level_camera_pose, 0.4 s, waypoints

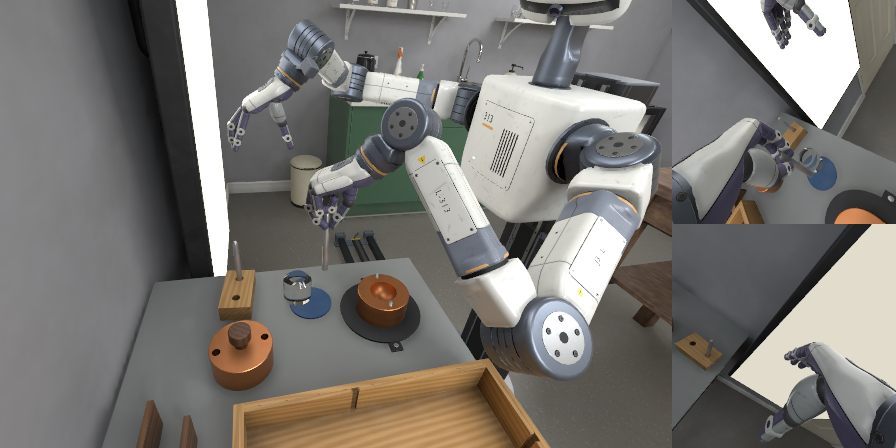R -143 256 708, 0 100 0, -97 0 -23, 96, tips 15 -12 123, 21 106 124, 4 106 125, -13 107 122, -28 104 102. L 10 322 512, -5 100 -1, 97 5 -23, 0, tips 15 -41 124, 24 -60 126, 6 -53 124, -9 -40 58, -20 -38 54. Camera 529, 4 54 84, 100 -7 0
R464564427500600500403500477096t500500500i500500500m500500500r500500500l500500500 L502580378495600499597505477000t500500500i500500500m500500500r500500500l500500500

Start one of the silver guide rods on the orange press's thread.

L525581382494600500596506472000t501486494i498510497m500503499l500499500
